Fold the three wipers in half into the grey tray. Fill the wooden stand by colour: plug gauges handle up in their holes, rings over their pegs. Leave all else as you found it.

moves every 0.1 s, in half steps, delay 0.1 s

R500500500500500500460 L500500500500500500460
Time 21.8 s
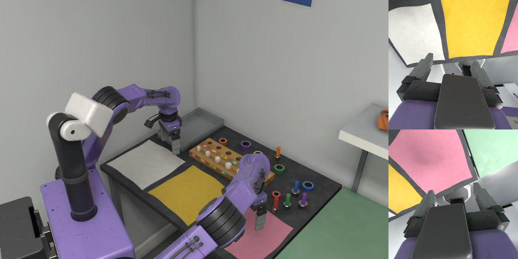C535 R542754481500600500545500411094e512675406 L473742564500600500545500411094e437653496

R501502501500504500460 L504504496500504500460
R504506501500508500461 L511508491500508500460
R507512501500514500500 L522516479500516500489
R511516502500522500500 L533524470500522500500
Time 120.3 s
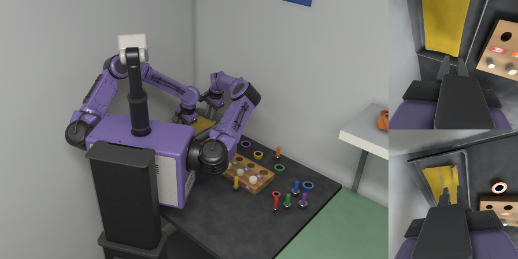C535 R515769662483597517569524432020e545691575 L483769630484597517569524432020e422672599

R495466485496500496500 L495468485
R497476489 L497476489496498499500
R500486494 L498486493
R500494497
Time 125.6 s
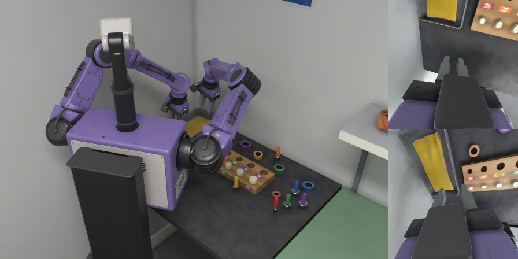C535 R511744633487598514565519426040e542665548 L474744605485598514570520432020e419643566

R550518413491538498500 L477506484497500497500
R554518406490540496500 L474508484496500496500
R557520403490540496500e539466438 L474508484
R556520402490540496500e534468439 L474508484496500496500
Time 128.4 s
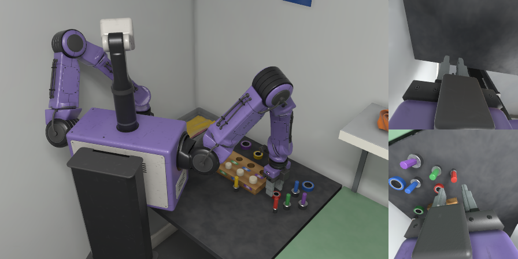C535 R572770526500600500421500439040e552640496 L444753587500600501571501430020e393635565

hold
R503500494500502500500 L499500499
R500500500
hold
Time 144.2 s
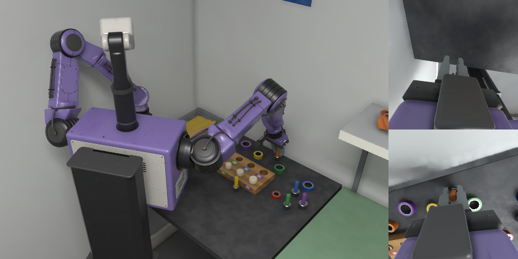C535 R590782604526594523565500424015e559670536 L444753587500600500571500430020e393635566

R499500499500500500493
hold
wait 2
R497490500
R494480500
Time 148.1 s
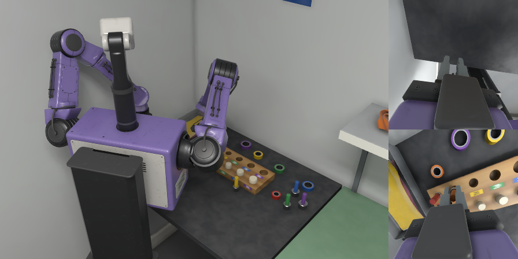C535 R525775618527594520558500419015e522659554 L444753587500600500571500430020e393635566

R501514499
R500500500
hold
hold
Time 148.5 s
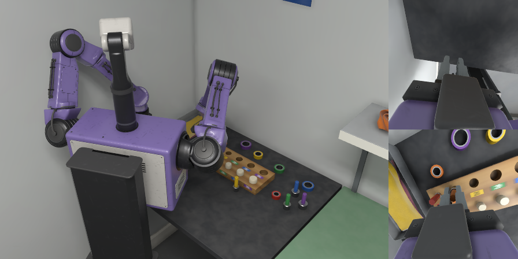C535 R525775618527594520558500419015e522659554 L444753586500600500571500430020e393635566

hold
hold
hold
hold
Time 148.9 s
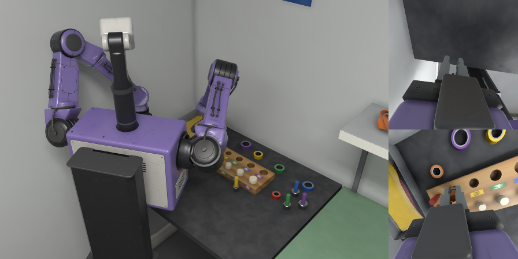C535 R525775618527594520558500419015e522659554 L444753587500600500571500430020e393635566

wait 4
R501498499
hold
R503498497
R503498497
hold
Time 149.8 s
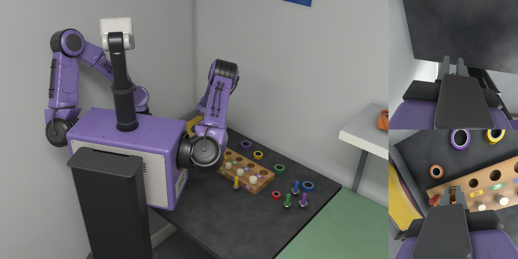C535 R525775617527594520558500419015e522659554 L444753587500600500571500430020e393635566

R501502499
R500508500
R500512500
R500514500
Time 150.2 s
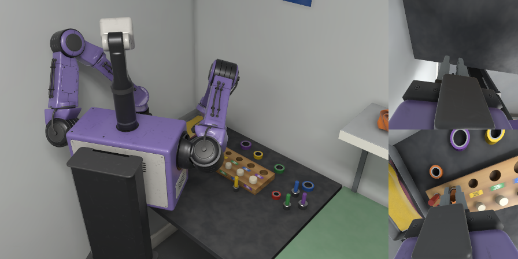C535 R525776617527594520558500419015e522660554 L444753587500600500571500430020e393635566

R500514500
R500512500
R499512499
R499514499
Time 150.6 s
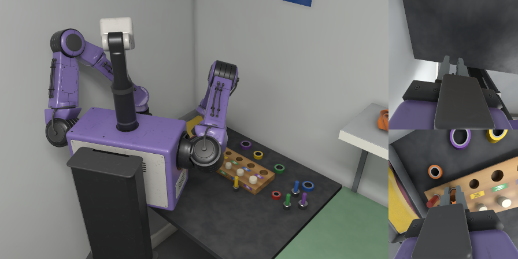C535 R525778617527594520558500419015e522661555 L444753587500600500571500430020e393635566

R499514499
R500514500
hold
R500500500500500500500
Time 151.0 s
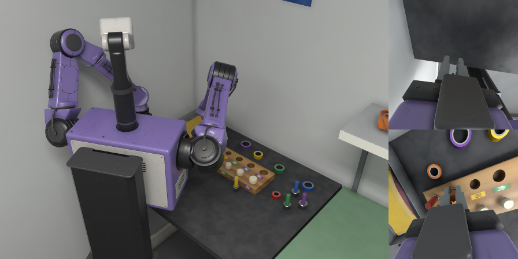C535 R525779617528594520558500419015e521662556 L444753586500600500571500430020e393635566

hold
hold
hold
hold
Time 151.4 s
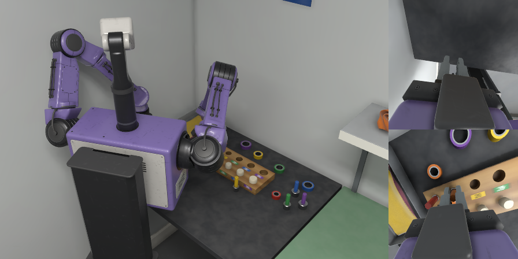C535 R525779618528594520558500419015e521662555 L444753587500600500571500430020e393635566

hold
R500500500500500500519
hold
hold
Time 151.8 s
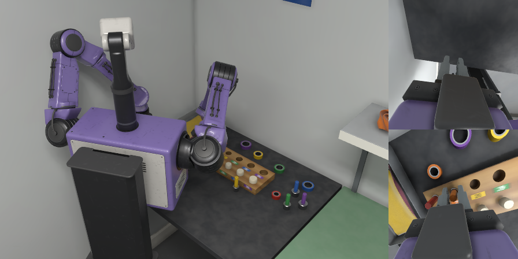C535 R525779618528594520558500419034e521662556 L444753587500600500571500430020e393635566

hold
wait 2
R501488499
R500474497
R500456494
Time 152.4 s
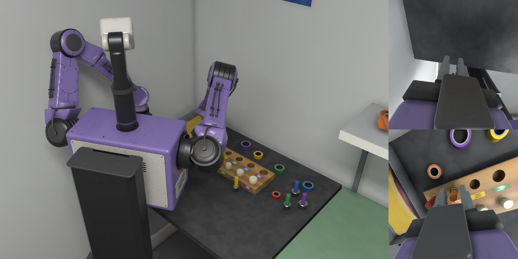C535 R525778617528594520558500419034e522661555 L444753587500600500571500430020e393635566

R501446490499502501500
R505446477497510503500
R507454463496520507500
R511470447496530510500
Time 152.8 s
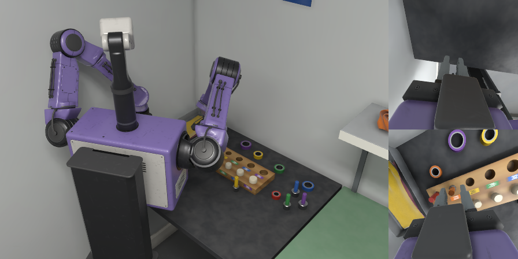C535 R526769614527595518554500416034e524655550 L444753587500600500571500430020e393635566

R513484436495536512500e520470469
R514494426495540512500e519472471
R517498423493540513500e523474469
R515498422493540513500
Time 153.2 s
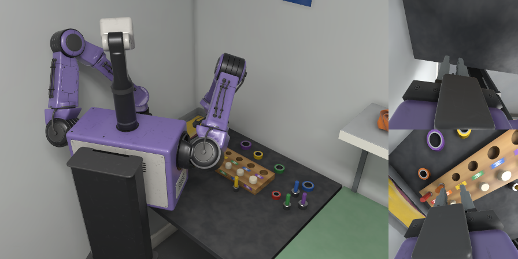C535 R528767603524597510535501406034e528650545 L444753587500600500571500430020e393635566

R515500422493540513500
R515502419496540513500
R517504417496542513500
R516506414499542513500
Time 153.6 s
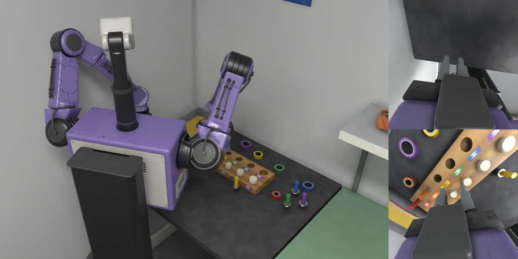C535 R531767589517598503512501401034e533646539 L444753587500600500571500430020e393635566

R516508412499540513500e528480458
R518512407501540514500e525480455
R519512406501540514500
R519512406501540514500
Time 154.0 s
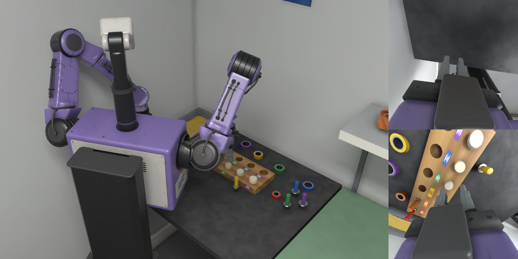C535 R534769574510600500488501401034e538643531 L444753587500600500571500430020e393635566

R519512409502540513500
R518510416502536513500
R515510424500532511500
R512508440500526508500e514492470
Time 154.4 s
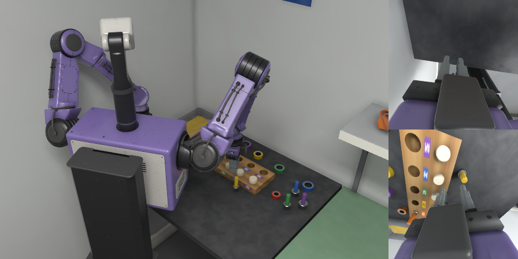C535 R537771560502600500467501406034e543641523 L444753587500600500571500430020e393635566

R508506456500520506500
R505504474
hold
R501500496
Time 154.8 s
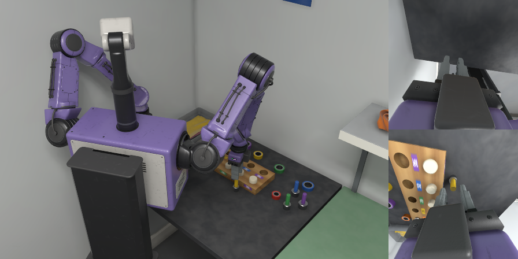C535 R538772554500600500459500409034e544640520 L444753587500600500571500430020e393635566

hold
hold
hold
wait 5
R500508500
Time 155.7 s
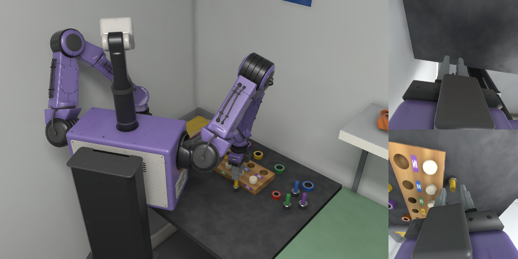C535 R539772554500600500459500409034e544640520 L444753587500600500571500430020e393635566

R499516501
R499526501
R499534504
R500540503
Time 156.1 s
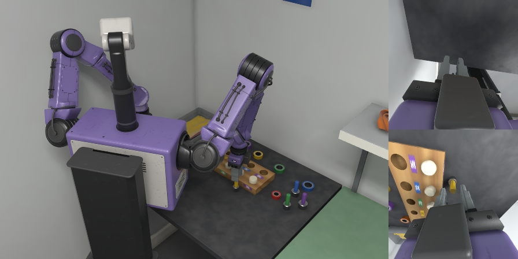C535 R538775554500600500459500409034e544642524 L444753587500600500571500430020e393635566

R500542503
R500536500
R500528500
R500516500
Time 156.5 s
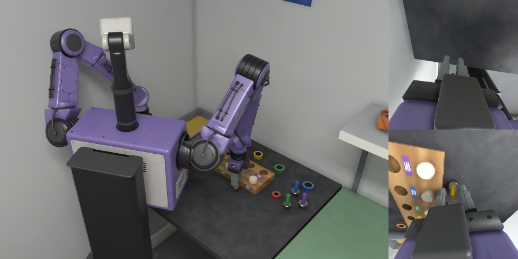C535 R538782554500600500459500409034e543646532 L444753587500600500571500430020e393635566

hold
hold
hold
R500500500500500500492
hold
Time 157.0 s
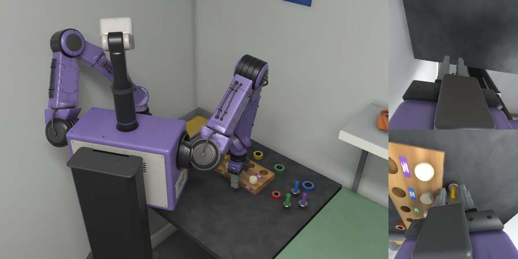C535 R538783554500600500459500409034e542647533 L444753587500600500571500430020e393635566

hold
R499500499500500500492
hold
R500500500500500500492
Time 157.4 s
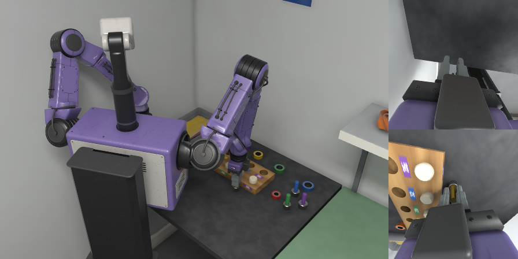C535 R538783554500600500459500409018e542647533 L444753587500600500571500430020e393635566

R500500500
hold
hold
R500500500500500500493
hold
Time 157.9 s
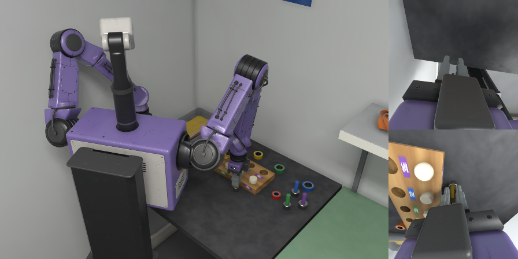C535 R538783554500600500459500409015e542647533 L444753587500600500571500430020e393635566

hold
R500488500
R500476500
R501456501e505472456
R500444506e506466443
R496436519501498499500e507468439
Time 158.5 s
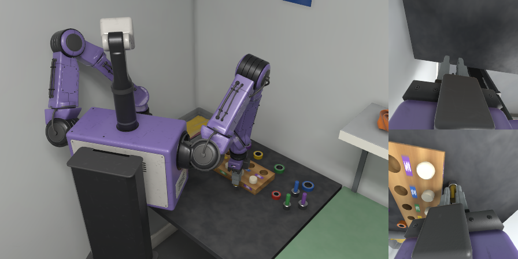C535 R539778554500600500459500409015e543643527 L444753587500600500571500430020e393635566

R493438534500494500500e509478449
R491452557499490499500e512494475
R490468575500486500500e511510502
R491484590500486500500
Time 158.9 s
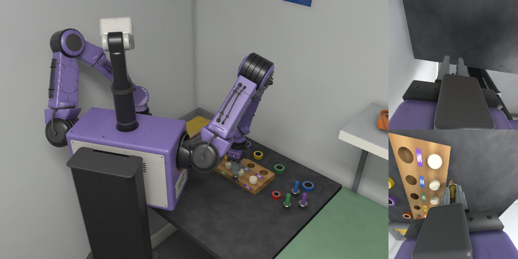C535 R538769561500600500462500407015e545641521 L444753586500600500571500430020e393635566

R494494595500486500500
R494498598500486500500
R495500596501486501500
R495500596503486500500e501536550
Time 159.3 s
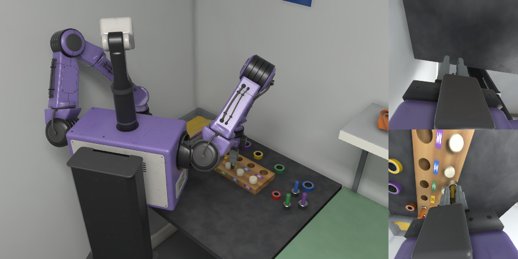C535 R536768577500600499470499405015e547646528 L444753587500600500571500430020e393635566

R495502596503486500500e494538551
R495504596501484499500e489540553
R494506595500484500500e489544553
R495512585501488501500e489544550
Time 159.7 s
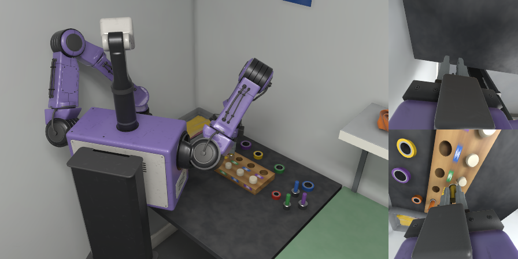C535 R536768593501600500479500402015e545653537 L444753587500600500571500430020e393635566

R494518571501492501500e491542546
R496520554
R497518538
R498512523
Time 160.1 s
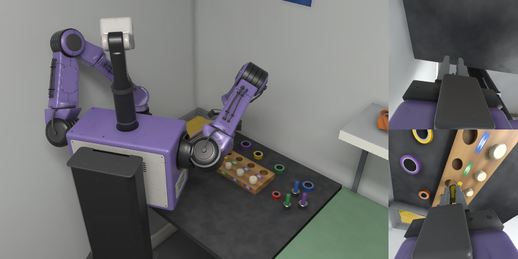C535 R535771605500600499483499401015e544660544 L444753587500600500571500430020e393635566

hold
hold
hold
hold
hold
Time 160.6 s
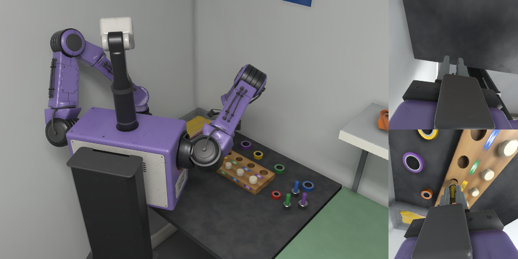C535 R535772607500600500483500401015e544661545 L444753587500600500571500430020e393635566

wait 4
R499504499
R499508499
R499512499
R499512499
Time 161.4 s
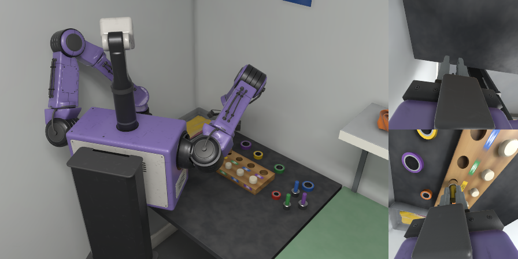C535 R534774606500600500483500401015e544662545 L444753587500600500571500430020e393635566

R499512499
R499512499
R500512500
R500512500
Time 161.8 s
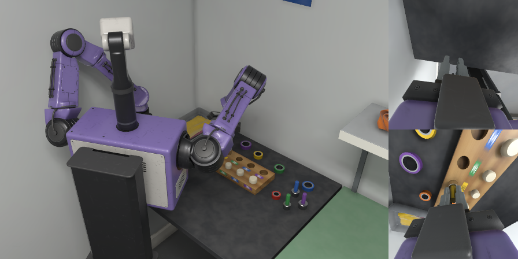C535 R534776606500600500483500401015e544663546 L444753587500600500571500430020e393635566

R500512500
R500510500
R500512500
R500512500
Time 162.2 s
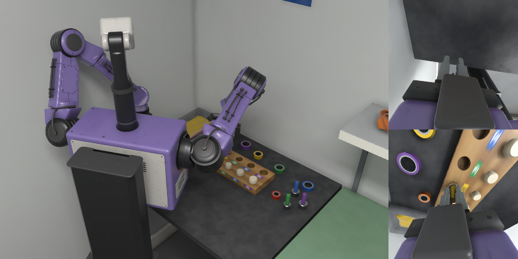C535 R534778606500600500483500401015e544664547 L444753587500600500571500430020e393635566

R500512500
R500512500
R500510500
R499510499
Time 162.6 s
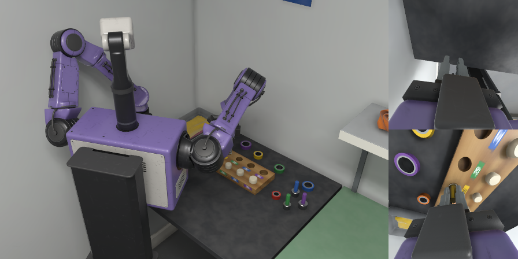C535 R534780606500600500483500401015e544666548 L444753587500600500571500430020e393635566

R499512499
R500500500
hold
hold
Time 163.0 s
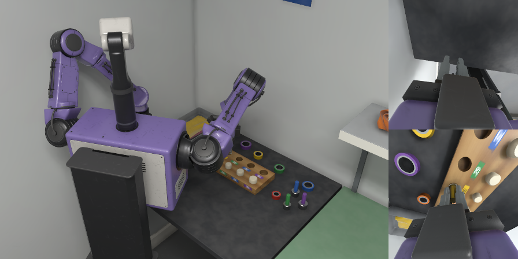C535 R534780606500600500483500401015e544666548 L444753587500600500571500430020e393635566

hold
hold
hold
hold
hold
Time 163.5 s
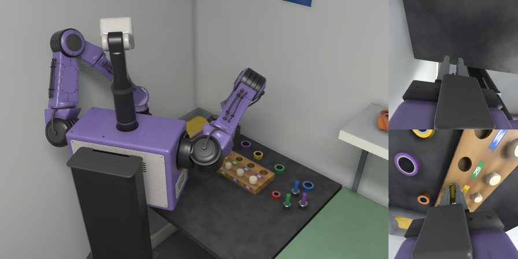C535 R534780606500600500483500401015e544666548 L444753587500600500571500430020e393635566

hold
hold
hold
R499500499500500500519
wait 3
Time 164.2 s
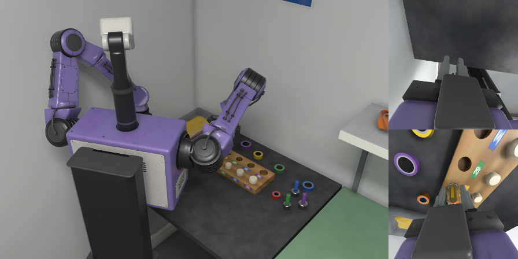C535 R534780606500600500483500401034e544666547 L444753587500600500571500430020e393635566

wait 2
R500488500
R501474499
R504456496
R509444490
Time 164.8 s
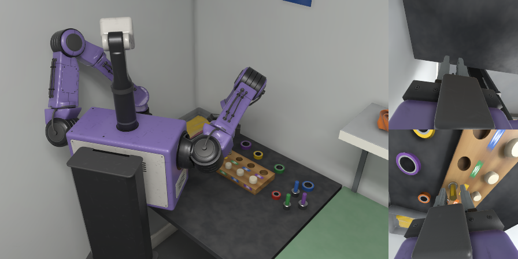C535 R534776606500600500483500401034e544663546 L444753587500600500571500430020e393635566

R520446472500504500500
R533456452500512500500
R547472432500518500500e523458445
R558486420500522500500
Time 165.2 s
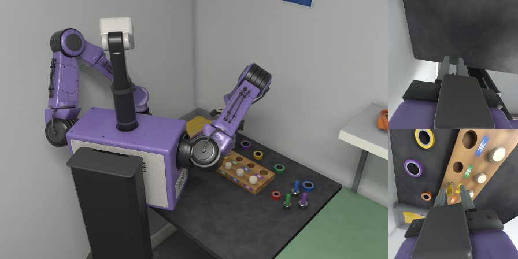C535 R539768600500600501478501402034e548656538 L444753587500600500571500430020e393635566

R562494413499524499500
R564500410499524499500
R563500408497524500500
R564500407499524501500e526478434
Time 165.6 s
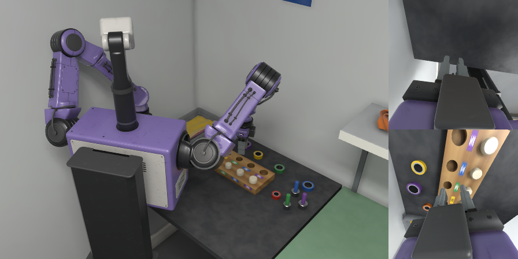C535 R550768585500600501465501406034e553651527 L444753587500600500571500430020e393635566

R564500407500524500500e521480433
R564500407499524499500e519480433
R564500407499524499500e519484433
R564500407497524500500e514486434
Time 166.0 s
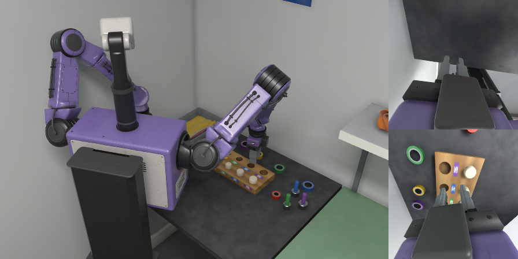C535 R561767569500600501452501412034e557648515 L444753587500600500571500430020e393635566

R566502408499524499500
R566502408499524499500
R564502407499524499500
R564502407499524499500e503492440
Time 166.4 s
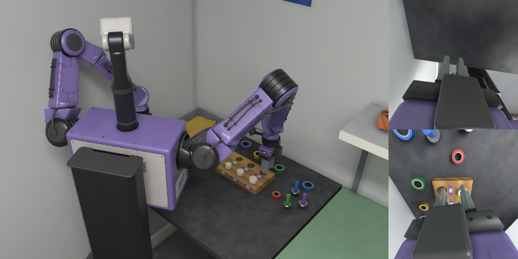C535 R572768554500600501440501420034e559646504 L444753587500600500571500430020e393635566

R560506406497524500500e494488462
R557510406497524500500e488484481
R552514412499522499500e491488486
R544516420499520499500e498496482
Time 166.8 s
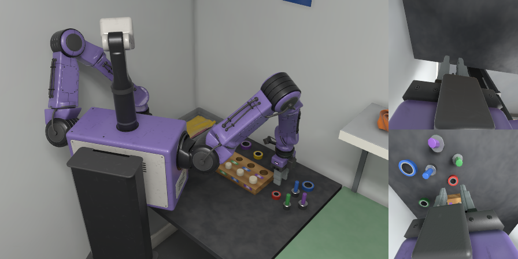C535 R581769538500600500430500429034e558645498 L444753587500600500571500430020e393635566

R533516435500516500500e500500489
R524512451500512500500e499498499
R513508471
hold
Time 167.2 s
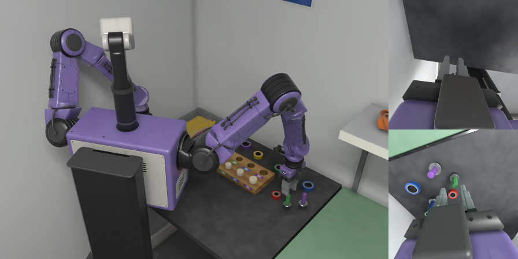C535 R586772529500600500424500435034e558645496 L444753586500600500571500430020e393635566

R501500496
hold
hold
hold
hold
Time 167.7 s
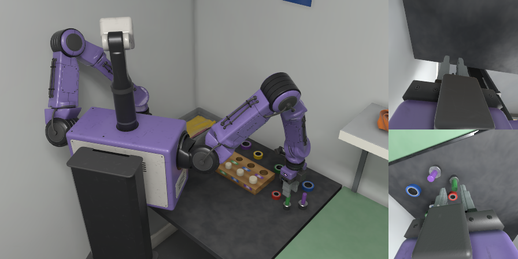C535 R586772529500600500424500435034e558644496 L444753587500600500571500430020e393635566

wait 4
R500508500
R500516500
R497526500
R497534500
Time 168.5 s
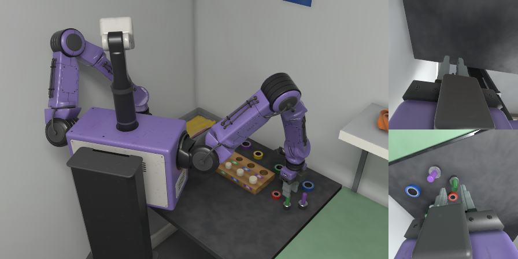C535 R586773529500600500424500435034e559646497 L444753587500600500571500430020e393635566

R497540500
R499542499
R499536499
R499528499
